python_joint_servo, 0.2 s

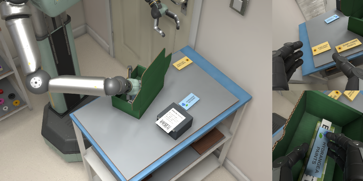R joints 41 25 -59 83 -67 -8 88, 474 26 846, -10 63 -77, 83 48 29, 40, tips 0 -29 145, 23 27 146, 0 29 147, -23 27 147. L joints -41 16 38 128 -48 -13 99, 402 365 947, 83 -23 -50, -45 -82 -36, 66, tips 0 43 145, 23 -41 147, 0 -41 147, -23 -41 147. Torso joints 826. Base. Camera 1158 -767 2137, -41 47 -78, 76 65 0
right.servo_j([0.718, 0.442, -1.023, 1.441, -1.161, -0.145, 1.540])
right.gripper.move(0.040)
right.move_thumb(0.000, -0.029, 0.145)
right.move_index(0.023, 0.027, 0.146)
right.move_middle(0.000, 0.029, 0.147)
right.move_ring(-0.023, 0.027, 0.147)
left.servo_j([-0.711, 0.274, 0.655, 2.240, -0.841, -0.234, 1.724])
left.gripper.move(0.066)
left.move_thumb(0.000, 0.043, 0.145)
left.move_index(0.023, -0.041, 0.147)
left.move_middle(0.000, -0.041, 0.147)
left.move_ring(-0.023, -0.041, 0.147)
torso.move(0.826)
base.move(0.000, 0.000, 0.000)

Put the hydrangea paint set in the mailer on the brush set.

right.servo_j([0.727, 0.456, -1.008, 1.485, -1.187, -0.148, 1.579])
right.gripper.move(0.038)
right.move_index(0.023, 0.026, 0.146)
right.move_middle(0.000, 0.026, 0.146)
left.move_thumb(0.000, 0.042, 0.145)
